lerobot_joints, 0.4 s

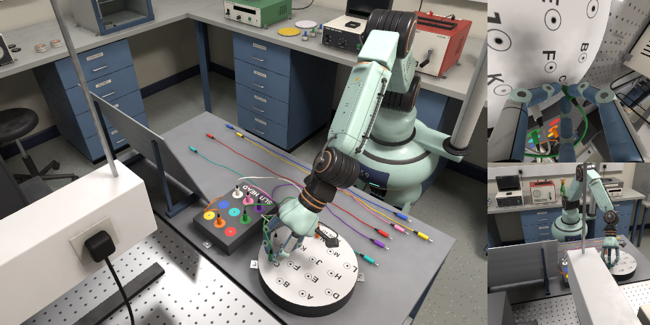R joints -12 29 91 -51 26 74, 650 64 71, 57 -20 -80, 74 -29 60, 13, tips 0 -22 147, 10 0 144, -11 1 143. Torso joints 232. Base. Camera 1043 399 766, -53 -57 -63, -70 71 -4
{"j1.pos": -12.3, "j2.pos": 29.2, "j3.pos": 91.1, "j4.pos": -51.1, "j5.pos": 26.0, "j6.pos": 74.5, "grip.pos": 9, "thumb_x.pos": 0.0, "thumb_y.pos": -22.4, "thumb_z.pos": 146.6, "index_x.pos": 10.4, "index_y.pos": 0.4, "index_z.pos": 143.7, "middle_x.pos": -10.8, "middle_y.pos": 0.7, "middle_z.pos": 142.9, "t1.pos": 231.6, "forward.pos": 0.0, "left.pos": 0.0, "turn_left.pos": 0.0}

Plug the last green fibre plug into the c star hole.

{"j1.pos": -12.3, "j2.pos": 29.5, "j3.pos": 90.9, "j4.pos": -51.0, "j5.pos": 26.0, "j6.pos": 74.5, "grip.pos": 16, "thumb_x.pos": 0.0, "thumb_y.pos": -22.9, "thumb_z.pos": 146.1, "index_x.pos": 17.4, "index_y.pos": 4.4, "index_z.pos": 142.7, "middle_x.pos": -17.8, "middle_y.pos": 4.7, "middle_z.pos": 141.9, "t1.pos": 231.5, "forward.pos": 0.1, "left.pos": 0.0, "turn_left.pos": 0.0}
